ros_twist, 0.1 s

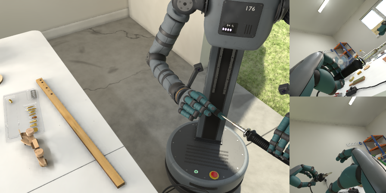R 476 -47 209, 60 80 2, 56 -44 71, 81, tips 15 -4 125, 23 91 126, 6 94 125, -10 40 66, -21 39 60. L 576 96 219, 69 -44 -57, -45 37 -82, 15, tips 15 -31 124, 21 -61 125, 4 -61 125, -12 -59 122, -28 -57 109. Camera 1064 -105 771, -73 -17 -67, -22 98 0

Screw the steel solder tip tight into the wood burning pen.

right_twist: {linear: {x: -0.003, y: -0.181, z: 0.042}, angular: {x: -0.67, y: 0.02, z: -0.49}}
right_gripper: {position: 0.065}
right_thumb: {thumb_x: 0.000, thumb_y: 0.000, thumb_z: 0.000}
right_index: {index_x: 0.000, index_y: -0.046, index_z: 0.001}
right_middle: {middle_x: 0.000, middle_y: -0.034, middle_z: -0.002}
right_ring: {ring_x: 0.000, ring_y: 0.000, ring_z: 0.000}
right_little: {little_x: 0.000, little_y: 0.000, little_z: 0.000}
left_twist: {linear: {x: 0.000, y: 0.000, z: 0.000}, angular: {x: 0.00, y: 0.00, z: 0.00}}
left_gripper: {position: 0.001}
left_thumb: {thumb_x: 0.000, thumb_y: 0.000, thumb_z: 0.000}
left_index: {index_x: 0.000, index_y: 0.000, index_z: 0.000}
left_middle: {middle_x: 0.000, middle_y: 0.000, middle_z: 0.000}
left_ring: {ring_x: 0.000, ring_y: 0.000, ring_z: 0.000}
left_little: {little_x: 0.000, little_y: 0.000, little_z: 0.000}
